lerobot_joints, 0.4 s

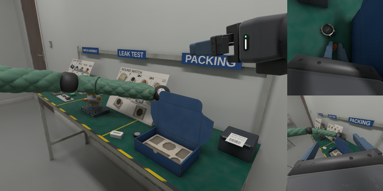R joints 28 35 34 125 -79 89 -22, 581 -453 436, 58 81 -10, 81 -56 15, 110. L joints 77 13 -86 71 -73 56 -49, 875 -223 34, -8 -66 -75, -99 12 0, 17. Torso joints 601. Base. Camera 255 -556 438, 69 65 -31, 69 -73 1
{"right_j1.pos": 28.5, "right_j2.pos": 35.3, "right_j3.pos": 33.8, "right_j4.pos": 125.4, "right_j5.pos": -78.8, "right_j6.pos": 89.2, "right_j7.pos": -21.8, "right_grip.pos": 100, "left_j1.pos": 76.9, "left_j2.pos": 12.6, "left_j3.pos": -86.0, "left_j4.pos": 71.5, "left_j5.pos": -72.8, "left_j6.pos": 55.7, "left_j7.pos": -48.5, "left_grip.pos": 15, "t1.pos": 601.2, "forward.pos": 0.0, "left.pos": 0.0, "turn_left.pos": 0.0}

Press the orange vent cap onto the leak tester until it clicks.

{"right_j1.pos": 28.5, "right_j2.pos": 35.3, "right_j3.pos": 33.8, "right_j4.pos": 125.4, "right_j5.pos": -78.8, "right_j6.pos": 89.2, "right_j7.pos": -21.8, "right_grip.pos": 100, "left_j1.pos": 81.7, "left_j2.pos": 14.6, "left_j3.pos": -83.2, "left_j4.pos": 73.0, "left_j5.pos": -70.4, "left_j6.pos": 60.6, "left_j7.pos": -46.7, "left_grip.pos": 7, "t1.pos": 601.2, "forward.pos": 0.0, "left.pos": 0.0, "turn_left.pos": 0.0}
